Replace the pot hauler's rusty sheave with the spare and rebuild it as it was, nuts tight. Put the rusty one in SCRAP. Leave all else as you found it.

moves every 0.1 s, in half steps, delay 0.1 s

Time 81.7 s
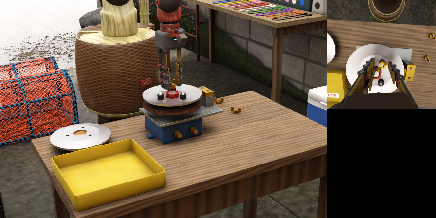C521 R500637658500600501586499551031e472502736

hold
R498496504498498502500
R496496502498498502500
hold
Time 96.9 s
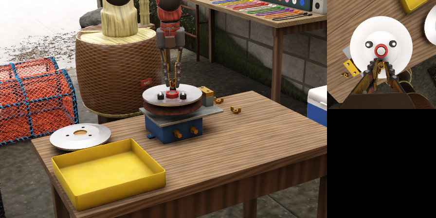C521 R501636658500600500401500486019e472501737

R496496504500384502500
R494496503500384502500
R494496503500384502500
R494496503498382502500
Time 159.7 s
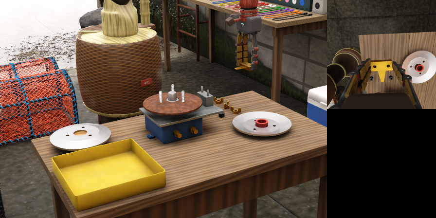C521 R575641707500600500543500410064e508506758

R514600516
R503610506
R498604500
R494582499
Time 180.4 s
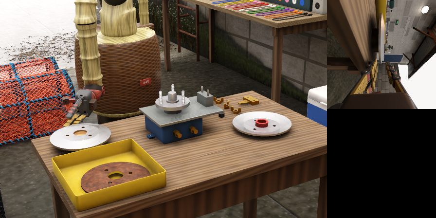C521 R410670660481505402506400494027e426561734

hold
hold
hold
R502496502
R504496502
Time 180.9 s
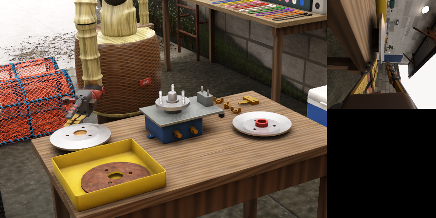C521 R410670660481505402506400493027e426561734

Re486498450
hold
hold
R500496502
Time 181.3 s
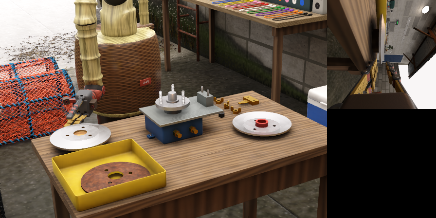C521 R410670660481505402506400493027e425561732

R497496494
R496496479
R493496469
R494498467
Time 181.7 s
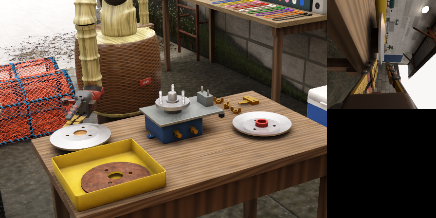C521 R410670656481505402506400494027e426561731

R494498467
R493498469
R495494473498500498500
R496490479494500495500
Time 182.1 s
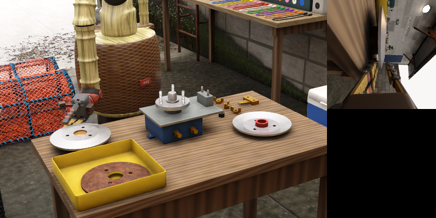C521 R408670649481505402505400494027e426562729

R499488490487500488500
R500484498482500484500
R500482500482500484500
R500482500483500488500
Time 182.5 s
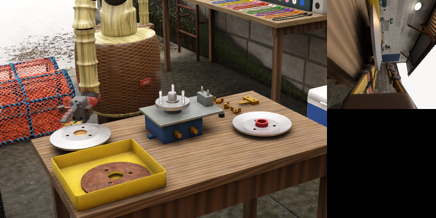C521 R408668647480496402495400505027e426566728

R500484498489500493500
hold
hold
R502492502498500502473
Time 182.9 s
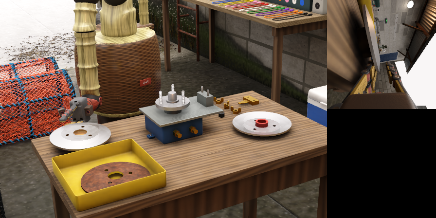C521 R408667647480493402492401509027e426568728

hold
R500494502500500500500
hold
hold
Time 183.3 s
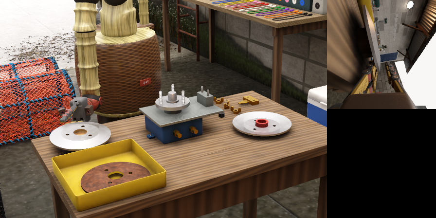C521 R408667647480493402492401509016e426568728

R500496504
hold
hold
hold
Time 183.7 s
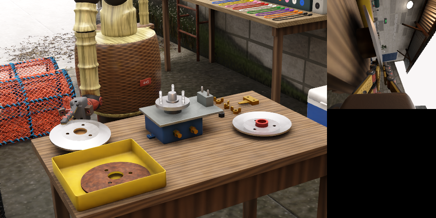C521 R408666647480492402492401510006e426568728

hold
R499492506494500495500
R500488504487500488500
R500480504482500484500
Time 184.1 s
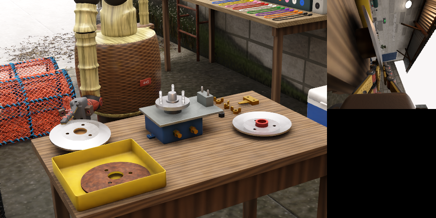C521 R408667647480490403489401512006e426569728

R500468502476500481500
R498456500476500483500
R500450500483500488500
R500454500
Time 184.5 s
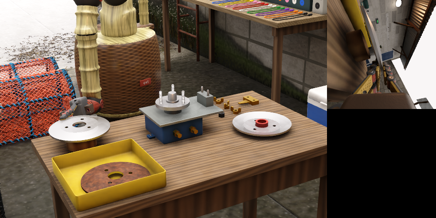C521 R408661647479483404481404521007e427569728

R500460502
hold
R500486500
hold
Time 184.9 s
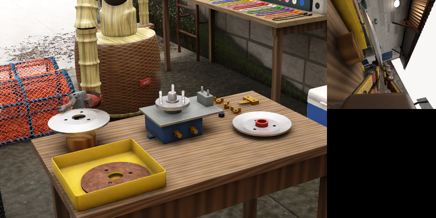C521 R408657647479483404481404521006e427565729

R500490500489500493500
hold
R500490502489500493500
hold
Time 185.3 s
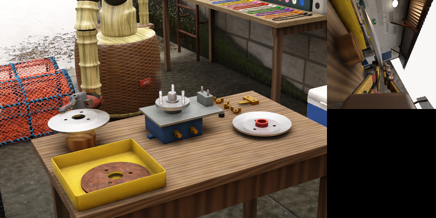C521 R408657647478481404480405524006e428566728

hold
R500492502493500493500
hold
R500484502
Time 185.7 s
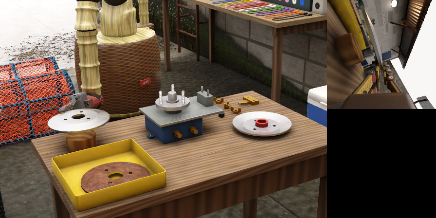C521 R408657647478480404479405524006e428567728

R500470502
R506452505
R513436506
R529424507
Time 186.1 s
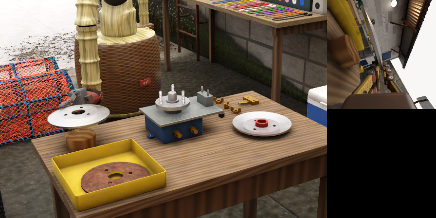C521 R409650647478481404479405524006e429559730

R547418511
R567422516
R584432520492500497500
R598444523
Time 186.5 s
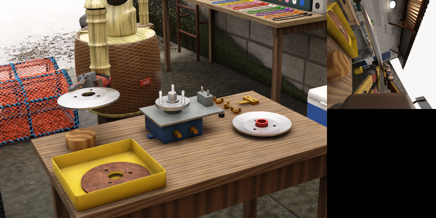C521 R422636650477481405479405524006e440546734

R606454524494498497500
R610464525
R610472525
R610480527492498497500
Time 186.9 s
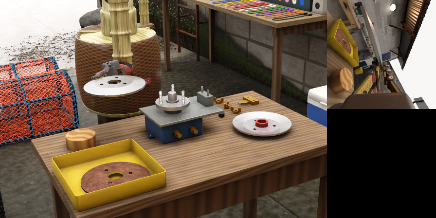C521 R445630655477482404480405523006e458539739

R612484527494496497500
R612490527494496497500
R610494527
R600502523
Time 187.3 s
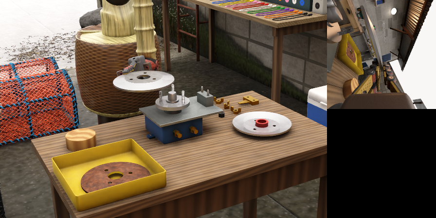C521 R468629660477482404482404522006e476538744

R588506520494498495500
R569512516
R549514512
R529516509
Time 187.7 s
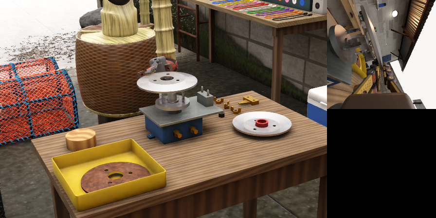C521 R484633664477483404482404522006e487542747

R513516506
R504510502
R500500500
hold
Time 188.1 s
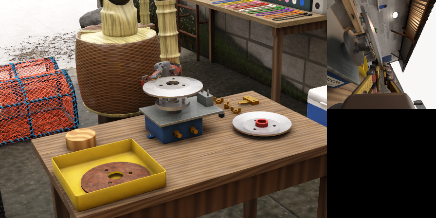C521 R486637664478483404482404521006e490546747

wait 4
R498490500
hold
R498490502
hold
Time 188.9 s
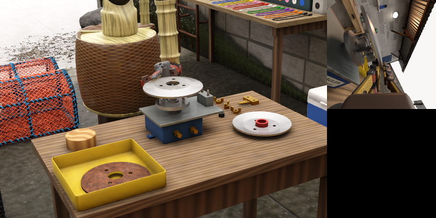C521 R486637664478483404482404521006e489545747

hold
R496494502493498495500
R494496503493496495500
R492502503
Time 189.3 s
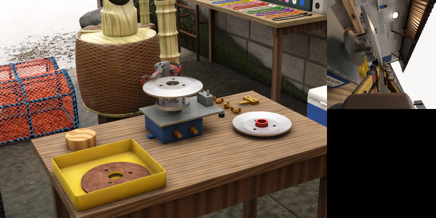C521 R485637664479483404482404521006e489546747

R496502502
R500502500
R502502502
R500498502
